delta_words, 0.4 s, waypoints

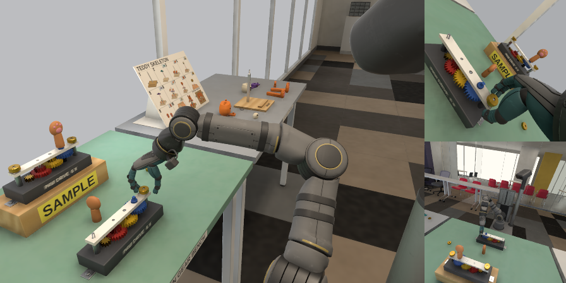R -169 456 650, 0 100 1, -98 -1 21, 38, tips 13 17 104, 20 67 105, 5 69 105. Base. Camera 548, 0 44 90, 100 0 0

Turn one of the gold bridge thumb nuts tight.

R left 9 down 1 away 5 ccw 18 close 5t500499500i500495500m500494501 B500500500
